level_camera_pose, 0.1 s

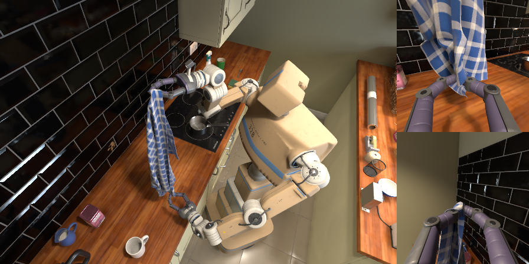R -130 460 551, -84 -9 -53, -53 -3 85, 0, tips 0 -4 146, 0 6 147. L -100 1079 478, -66 5 75, 75 1 66, 0, tips 0 -1 144, 0 -17 144. Camera 2165, 2 77 64, 100 -3 0
R468615388416491447447497585000t500500500i500500500 L475770370434505575575501566000t500500500i500500500

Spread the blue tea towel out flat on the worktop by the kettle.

R468614388416491447447499585000t500524485i500462473 L476772369434507575575500566000t500480486i500530483
